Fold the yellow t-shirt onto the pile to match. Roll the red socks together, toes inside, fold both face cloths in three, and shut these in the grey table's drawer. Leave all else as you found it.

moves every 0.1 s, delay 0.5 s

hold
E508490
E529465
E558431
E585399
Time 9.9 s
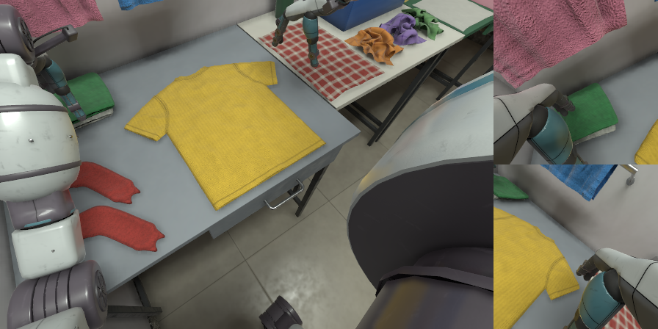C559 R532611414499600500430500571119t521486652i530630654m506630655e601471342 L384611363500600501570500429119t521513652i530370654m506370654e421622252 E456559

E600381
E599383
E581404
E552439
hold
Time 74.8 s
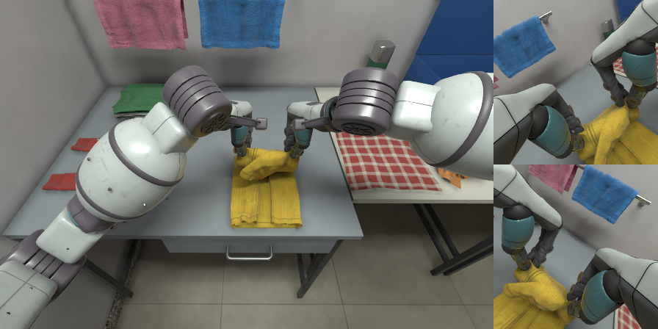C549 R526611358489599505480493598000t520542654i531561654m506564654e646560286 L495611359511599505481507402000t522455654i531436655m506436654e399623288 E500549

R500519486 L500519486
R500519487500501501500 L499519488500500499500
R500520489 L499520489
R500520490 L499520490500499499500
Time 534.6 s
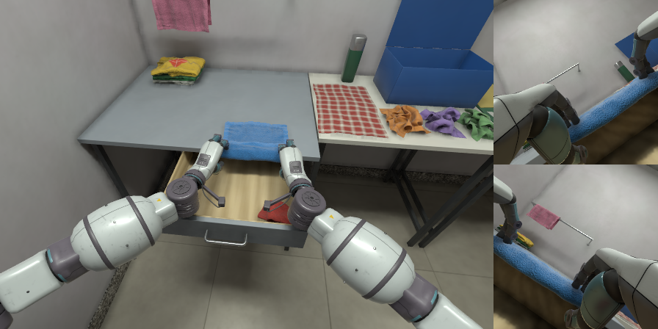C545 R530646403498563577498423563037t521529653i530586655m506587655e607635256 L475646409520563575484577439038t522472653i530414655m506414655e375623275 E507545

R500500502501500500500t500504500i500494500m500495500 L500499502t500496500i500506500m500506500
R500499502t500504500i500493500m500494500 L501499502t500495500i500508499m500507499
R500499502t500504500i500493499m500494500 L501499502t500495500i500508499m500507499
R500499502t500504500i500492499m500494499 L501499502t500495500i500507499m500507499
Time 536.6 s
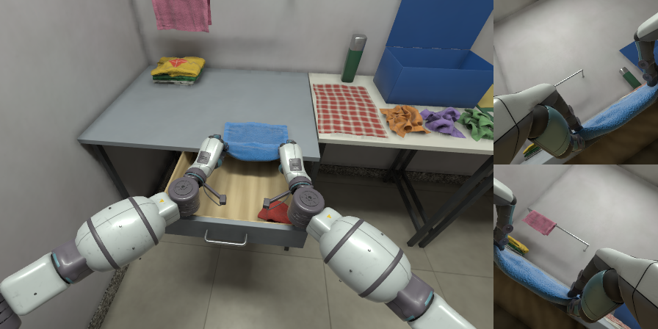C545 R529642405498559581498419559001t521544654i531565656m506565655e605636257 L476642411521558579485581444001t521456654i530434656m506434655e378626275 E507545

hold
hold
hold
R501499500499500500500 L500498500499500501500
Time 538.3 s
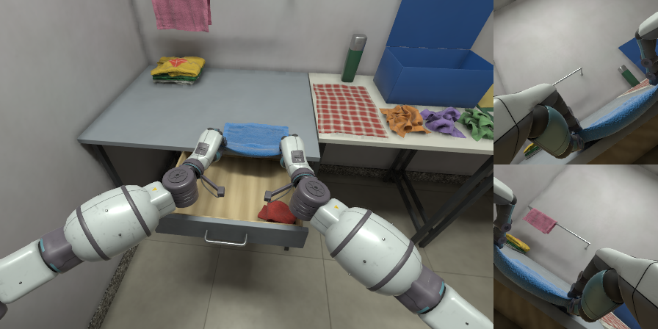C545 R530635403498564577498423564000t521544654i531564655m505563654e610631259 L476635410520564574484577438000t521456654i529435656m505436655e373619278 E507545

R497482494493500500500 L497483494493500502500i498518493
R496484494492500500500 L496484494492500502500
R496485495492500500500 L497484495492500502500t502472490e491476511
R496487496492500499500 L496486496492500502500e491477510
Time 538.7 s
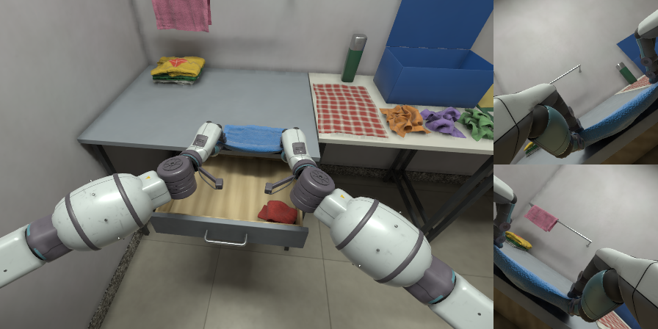C545 R530630401498570572498428570000t521544654i531564655m505563654e613627263 L475630408518570569482572432000t522457655i531436655m505437654e369612282 E507545

R495489497492500499500 L495488498492500502500e493479509
R493491498492500500500 L493492498492500502500e493481507
R491492500492500500500 L490492500492500502500e493480506
R488494500491500500500 L487494500492500502500e492480505
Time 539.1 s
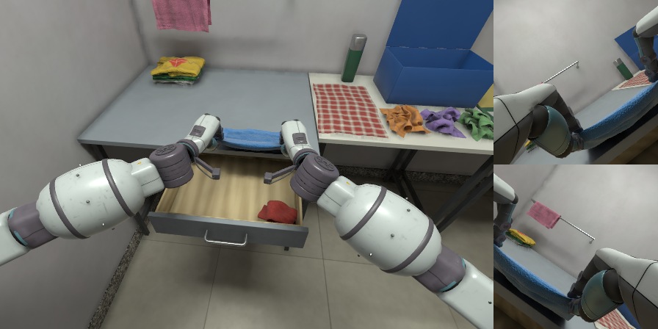C545 R528624398498576565498435576000t521544654i531564655m505563654e616622267 L474624405516576562481564426000t521457655i529436655m506438654e365604285 E507545

R485494500491500500500 L485494500492500502500i500518493
R483496500492500500500 L483496500492500502500
R483495501492500500500t503527490e487492519 L483496500492500502500
R483497500492500499500e486492519 L483497501493500502500
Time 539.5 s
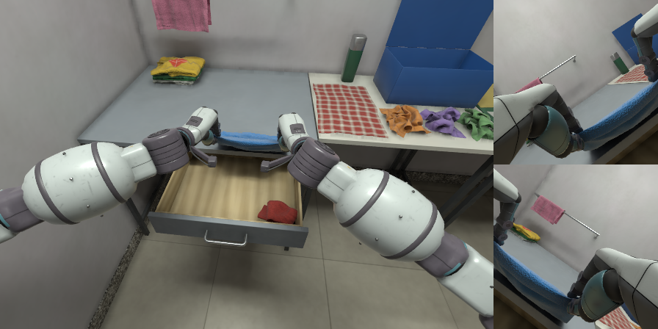C545 R526620397499583556498444583000t521544654i531564655m505563654e616617273 L471620403514583554479556420000t521457655i529436655m506438654e362595289 E507545

R485497500493500499500e487493517 L484498501493500502500
R485499500493500500500e486496514 L486499501493500502500
R488499502494500500500e488495513 L488499501493500502500
R489500503494500500500 L489500502494500502500
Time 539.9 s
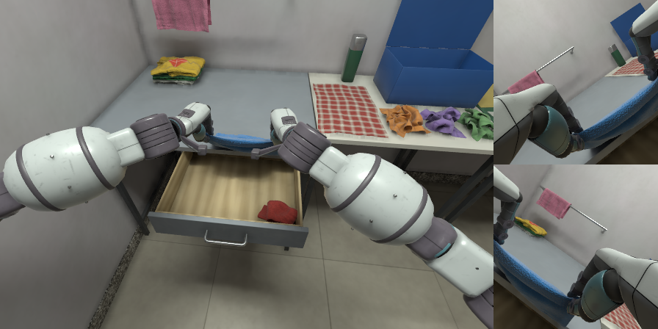C545 R520618396499589546498454589000t521544654i531564655m505563654e612614280 L466618403512589545478546414000t521457655i529436655m506438654e358588290 E507545

R491502503494500500500 L490501504494500502500
R492502504494500500500 L491502505495500501500
R492503505495500500500 L492502506495500501500
R493503506496500500500 L492504505496500501500
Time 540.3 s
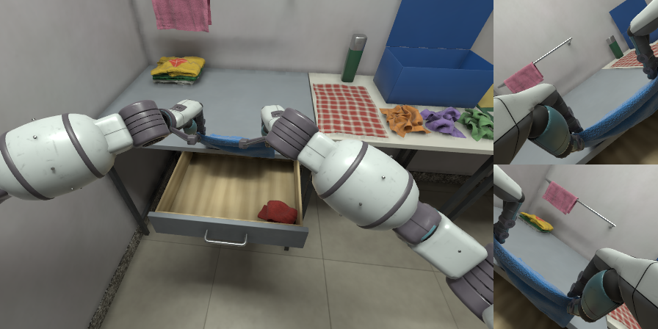C545 R513618396499593537498463593000t521544654i531564655m505563654e606612286 L460618402510593536477537410000t521457655i529436655m506438654e356582290 E507545

R494503506496500500500 L493503506496500501500
R494503505496500500500 L494504505497500501500
R495503505497500499500 L495503505497500501500
R495504505497500499500 L495504505497500501500
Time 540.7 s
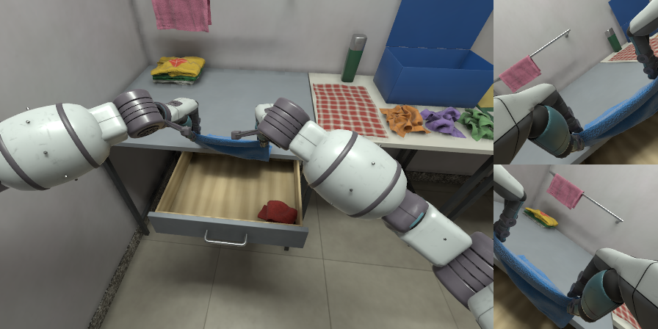C545 R510618397499595530498470595000t521544654i531564655m505562654e601610291 L456618404508595529476530408000t521457655i529436655m506438654e355579291 E507545

R495504505497500500500 L495503505497500501500
R496503504 L495503504497500501500
R498501503499500500500
R500500501 L499500501
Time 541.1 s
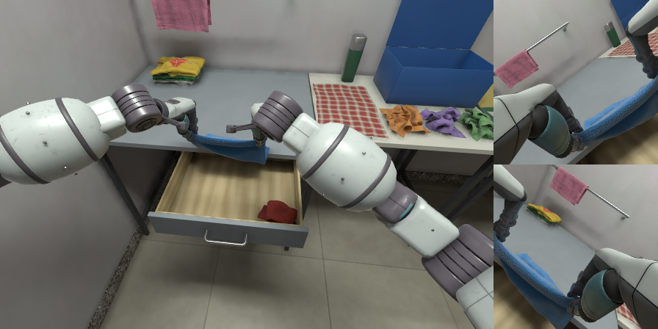C545 R507620399499597524498476597000t521544654i531564655m505562654e598609294 L453620406507597524475525406000t521457655i529436655m506438654e355578292 E507545

hold
hold
hold
L499500500
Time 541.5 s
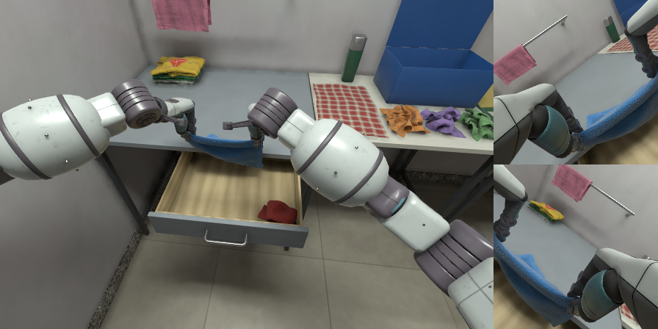C545 R505621401499598521498479598000t521544654i531564655m505562654e595609296 L451621407506598520475521405000t521457655i529436655m506438654e356577293 E507545

hold
hold
hold
hold
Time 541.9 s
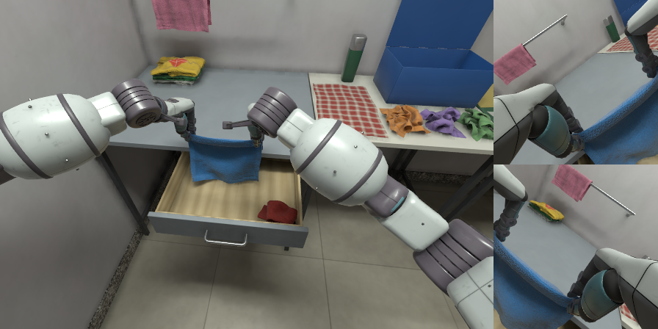C545 R505621401499598521498479598000t521544654i531564655m505562654e594609296 L451621407506598520475521405000t521457655i529436655m506438654e356577294 E507545

hold
hold
hold
hold
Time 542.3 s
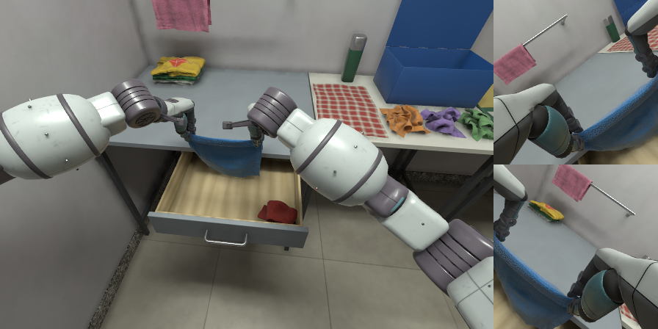C545 R505621401499598521498479598000t521544654i531564655m505562654e594609296 L451621407506598520475521405000t521457655i529436655m506438654e356577294 E507545

hold
hold
hold
hold
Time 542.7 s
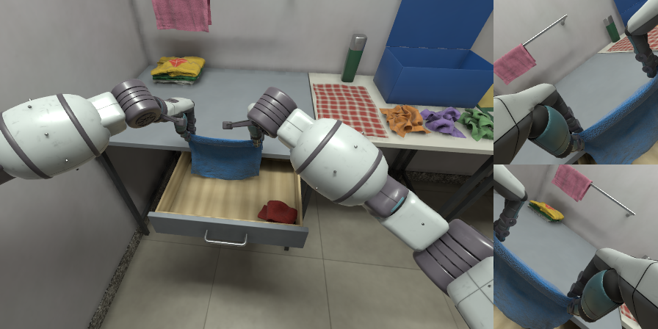C545 R505621401499598521498479598000t521544654i531564655m505562654e594609296 L451621407506598520475521405000t521457655i529436655m506438654e356577294 E507545

hold
hold
hold
hold
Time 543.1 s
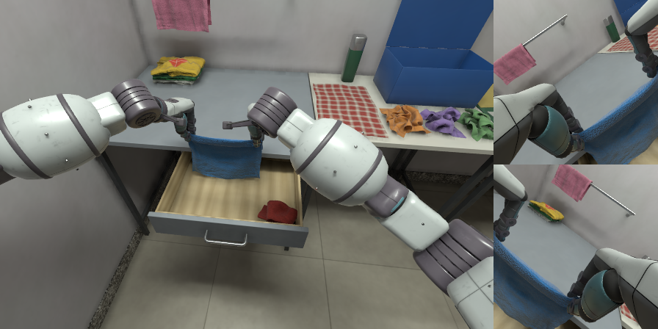C545 R505621401499598521498479598000t521544654i531564655m505562654e594609296 L451621407506598520475521405000t521457655i529436655m506438654e356577294 E507545

hold
hold
hold
hold
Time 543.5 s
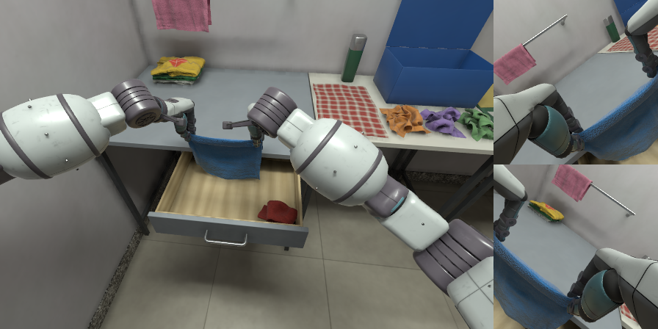C545 R505621401499598521498479598000t521544654i531564655m505562654e594609296 L451621407506598520475521405000t521457655i529436655m506438654e356577294 E507545

hold
R500502503 L500502503
R501504505 L501504505
R501506506 L501506506
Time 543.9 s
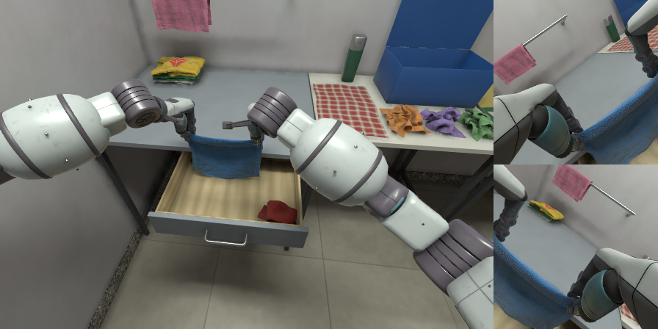C545 R505621401499598521498479598000t521544654i531564655m505562654e594609296 L451621407506598520475521405000t521457655i529436655m506438654e356577294 E507545

R500506504 L501506504
R499506500499500500500 L500506500
R499507496 L500507496499500501500
R499508492499500500500e503502497 L499509492e497498498
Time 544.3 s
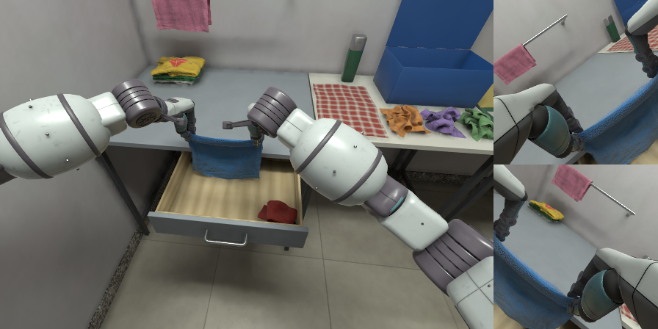C545 R505622402500598521498479598000t521544654i531564655m505562654e594609296 L451622408506598520475521405000t521457655i529436655m506438654e357577294 E507545

R499510490499500500500 L499510490498500500500
R499511489498500500500 L498510489498500500500
R499512489497500500500 L498511489498500501500
R499512489497500500500 L498513489497500501500
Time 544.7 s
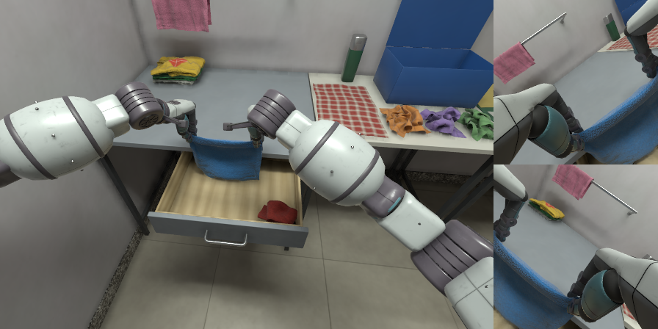C545 R505624403499598520498480598000t521544654i531564655m505562654e593609296 L451624409506598520475521405000t521457655i529436655m506438654e358579294 E507545

R499512488497500500500 L499513488497500501500
R499513487497500500500 L499513488497500501500
R499514487496500499500 L498513487497500501500
R498514486496500499500 L498514487497500501500
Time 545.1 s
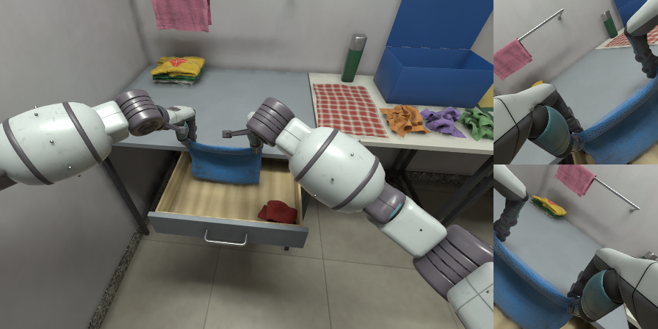C545 R504628399499598518498482598000t521544654i531564655m505562654e594611295 L451628405505598518475518405000t521457655i529436655m506438654e356578293 E507545

R498513487497500500500 L498514486497500501500
R499514487497500500500e503504495 L498514486496500501500
R499514487496500500500e503502496 L498512487496500501500
R499512488496500500500 L499512489496500501500
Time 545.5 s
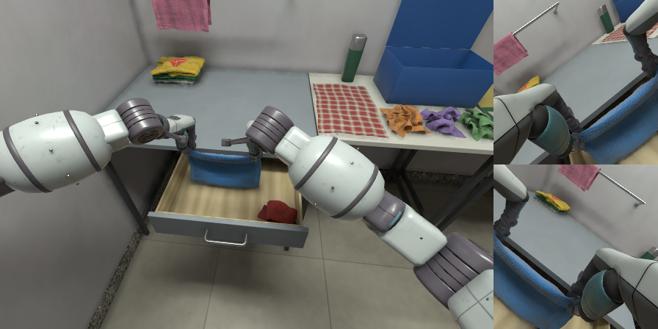C545 R504633394499599515498485599000t521544654i531564655m505562654e595613292 L450633400504599514475515404000t521457655i529436655m506438654e355579291 E507545

R499511489496500500500 L498512489496500501500
R499510490496500500500 L498512490496500501500
R498509491497500500500 L498510491497500501500
R499508492497500500500 L499508492498500501500
